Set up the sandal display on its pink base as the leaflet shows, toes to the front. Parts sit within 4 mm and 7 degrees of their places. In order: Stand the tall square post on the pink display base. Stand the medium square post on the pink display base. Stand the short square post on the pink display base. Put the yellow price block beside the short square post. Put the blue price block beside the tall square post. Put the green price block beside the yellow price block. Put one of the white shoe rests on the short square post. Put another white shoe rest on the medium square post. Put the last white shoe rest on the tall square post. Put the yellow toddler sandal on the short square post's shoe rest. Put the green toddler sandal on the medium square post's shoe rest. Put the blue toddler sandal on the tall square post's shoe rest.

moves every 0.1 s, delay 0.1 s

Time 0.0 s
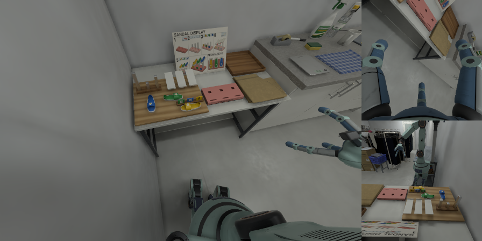C559 R610591290491566574590473535142t500418647i571541647m429541647e543504235

hold
B503502504
B512506513
B525512525
B536519537
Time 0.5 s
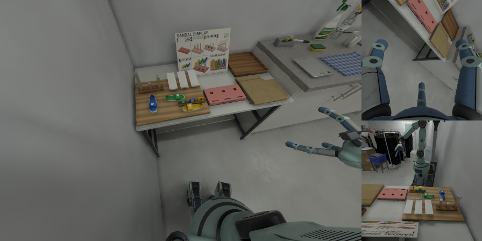C559 R610591291491566575590473535142t500418647i571541647m429541647e543504237

B544524546
B550527552
B553529555
B553529556
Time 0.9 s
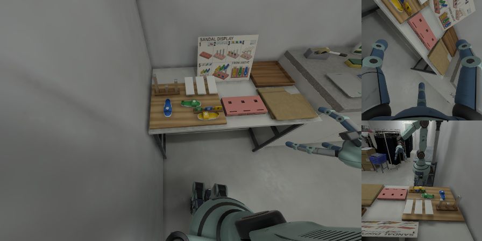C559 R610591290491566575590473535142t500418647i571541647m429541647e543504235

B550527553
B544524546
B536520538
B525514527
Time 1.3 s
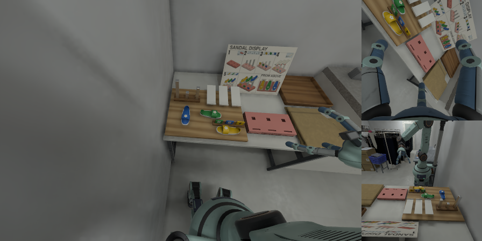C559 R610591290491566574590473535142t500418647i571541647m429541647e543504234

B514507515
hold
hold
hold
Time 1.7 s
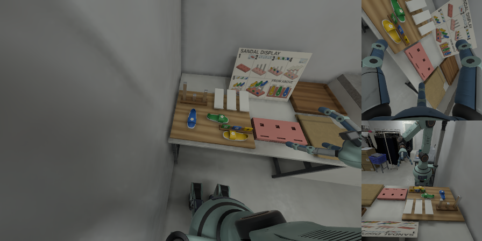C559 R610591290491566574590473535142t500418647i571541647m429541647e543504235

hold
hold
hold
hold
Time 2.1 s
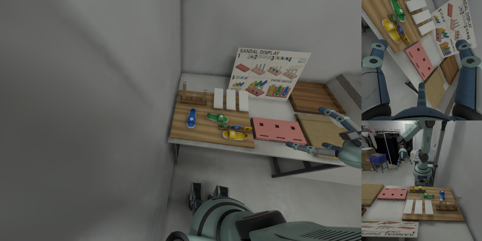C559 R610591290491566574590473535142t500418647i571541647m429541647e543504235

R495500505t500504500i496498500m504498500
R489501511500499499500t500512500i490494500m510494500
R484501516500496498500i490494500m510494500
R488501511t500510499i491495499m509495499
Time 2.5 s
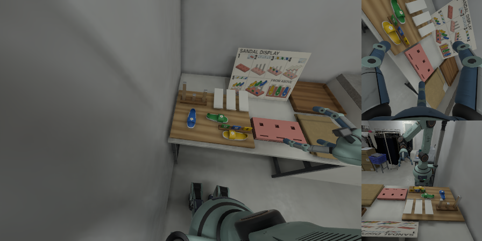C559 R606591294490566574588471537127t500428647i562536647m438536647e540504234

R495501504t500506500i491495500m509495500
Rt500505500i490495500m510495500
Rt500505500i490494500m510494500
Rt500507500i490494500m510494500
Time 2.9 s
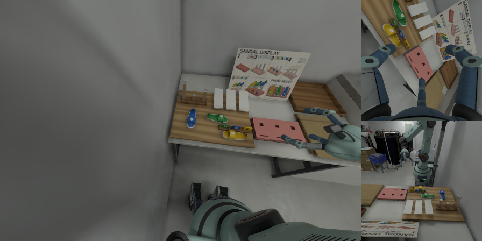C559 R605592295490566574588471538105t500436647i551529647m449529647e540504233

Rt500508500i490494500m510494500
Rt500508500i490494500m510494500
Rt500508500i490494500m510494500
Rt500508500i491495500m509495500
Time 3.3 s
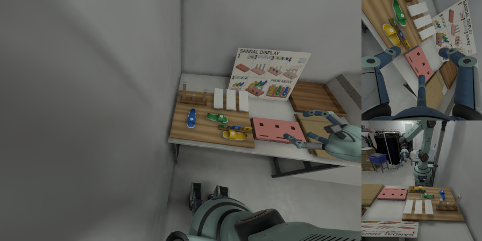C559 R605592295490566574588471538080t500446647i539522647m461522647e540504233

Rt500509500i496497500m504497500
Rt500511500i497498500m503498500
Rt500504500
Rt500506499i489494497m511494497
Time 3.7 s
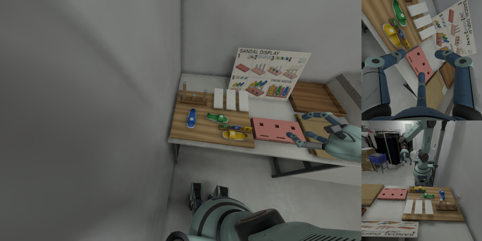C559 R605592295490566574588471538065t500457647i534519647m466519647e540504233

Rt500505500i499500500m501500500
R500500504500499500500t500508499i492496498m508496498
R500500511t500502500i504503501m496503501
R496500521500496499500
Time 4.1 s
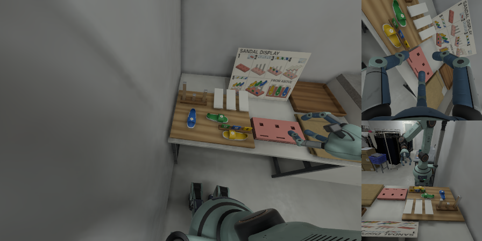C559 R605592298489566574588471539052t500463646i528516646m472516646e541504233

R490500532499491498500i505503501m495503501
R486500535498487497500
R484500532498484496500
R482501528499483495500
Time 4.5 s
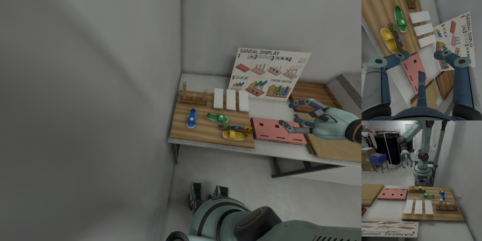C559 R599592311479569569577469555060t500462646i532519647m468519646e547504233

R481501526499482495500
R481500525499482495500
R481500524499482495500
R480501523499482495500
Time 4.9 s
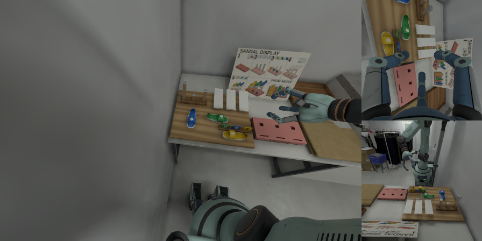C559 R590592322467573560557465574060t500462646i532519647m468519646e553504237

R479501523499482495500
R478501523499482495500
R478501523500483495500
R477501523500483495500
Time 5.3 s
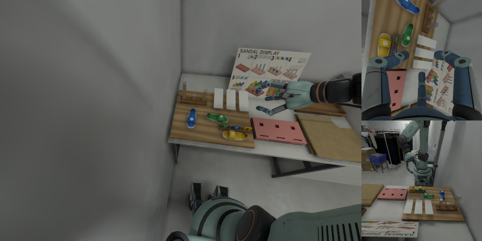C559 R580593332458577549532462587060t500462646i532519647m468519646e558505243

R476501522500482495500
R477501522500482495500
R476501522501482495500
R475502522501482495500
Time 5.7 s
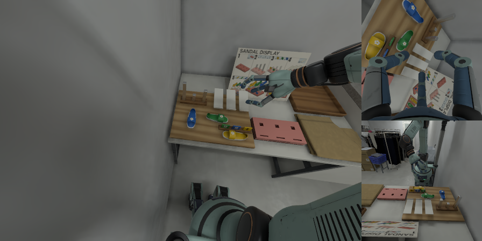C559 R570593341453581536504461592060t500462646i532519647m468519646e561508250

R475502521501483495500
R475502521501483495500
R475502521502482494500
R475502521502483494500
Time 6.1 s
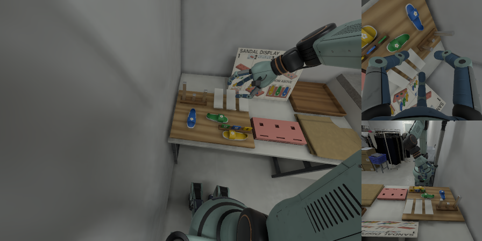C559 R559594351452584524475461589060t500462646i532519647m468519646e562511260

R474502521502483495500
R473502521503483495500
R473503521503483494500
R472503521503482494500
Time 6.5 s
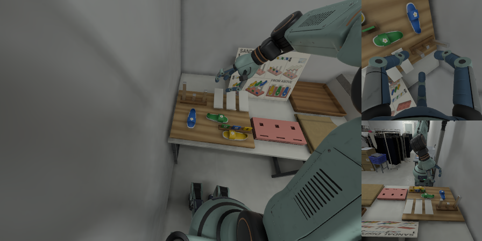C559 R547595360455588514450461577060t500462646i532519647m468519646e560516269

R472503521503482495500
R472503520503483495500
R472504520504483494500
R471505520504483494500
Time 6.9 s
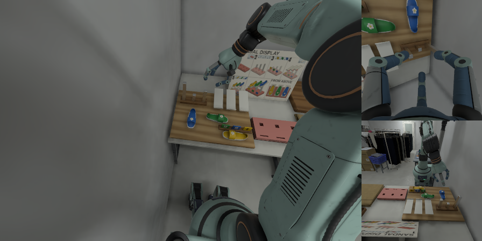C559 R535597368460591507428464559060t500462646i532519647m468519646e556523280

R471505521505483495500
R471505520505483495500
R470505520505483495500
R468507521505484495500
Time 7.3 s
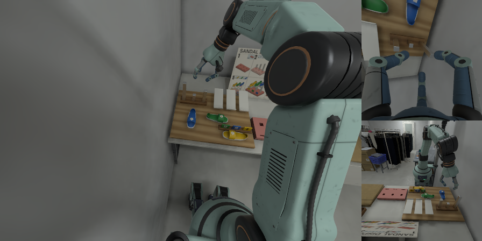C559 R523599378467594503412468535060t500462646i532519647m468519646e549532290

R466510522506484495500
R467513521505486496500
R469517518503491497500
R477518513502496499500
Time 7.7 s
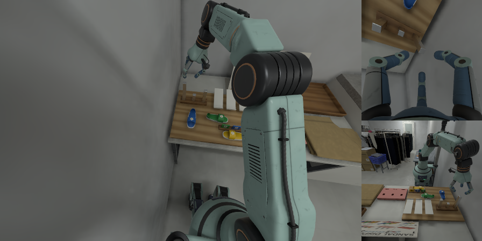C559 R508604387472596503405472515060t500462646i532519647m468519646e541545300

R489515506
R497510501501500500500
hold
hold
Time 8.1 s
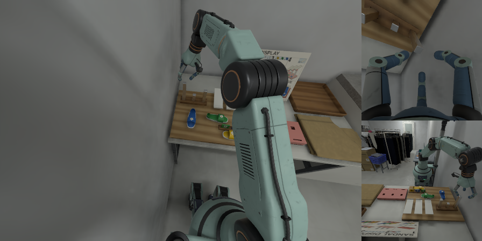C559 R505609388473596504405473513060t500462646i532519647m468519646e539547301

R500500500
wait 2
R503495498
R507492496
R511496493
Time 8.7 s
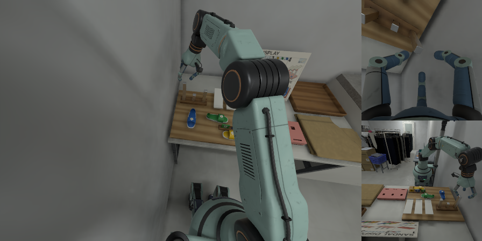C559 R506608388473596504405472513060t500462646i532519647m468519646e540545300

R513503492
R508507495
R501510498
R499507500
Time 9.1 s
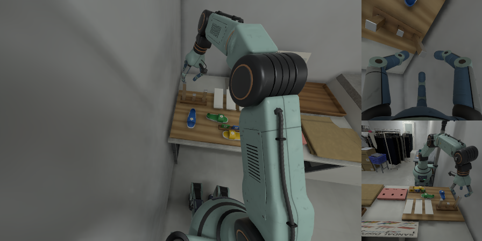C559 R510609385473596504405472513060t500462646i532519647m468519646e542542298

R499503500
hold
hold
hold
R499505501t500511500i490494500m510494500
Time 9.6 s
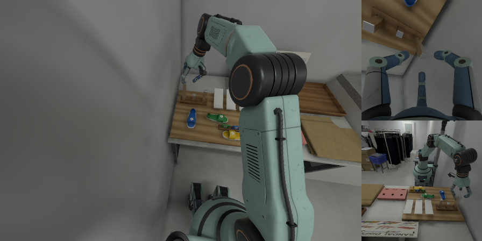C559 R510611385473596504405472513060t500462646i532519647m468519646e542542298

R498511501
R497517500t500511500i490494500m510494500
R496522500t500511500i489494500m510494500
R495523501t500511500i490494500m510494500
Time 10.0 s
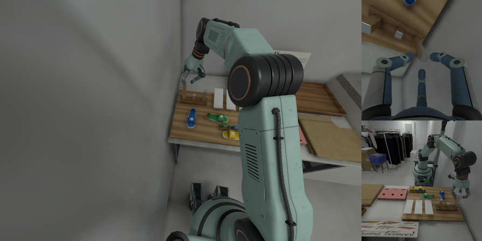C559 R509616385473596504405472513036t500474646i522513647m478513647e541544299

R495521500t500501500i498498499m503498499
R496516500t500504498i493496497m507496497
R497512500t500506497i490495495m510494495
R498507500t500508497i489494495m511494495
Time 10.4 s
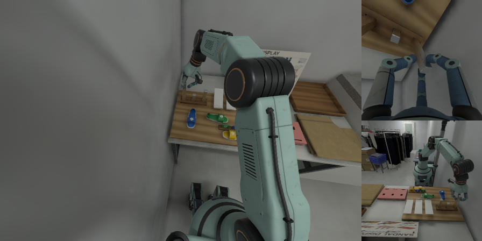C559 R507624386473596504405472513021t500481645i516509646m484509646e540546300

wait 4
Ri490497496
hold
hold
Rm510497496
hold
hold
hold
R500499500
R500495500
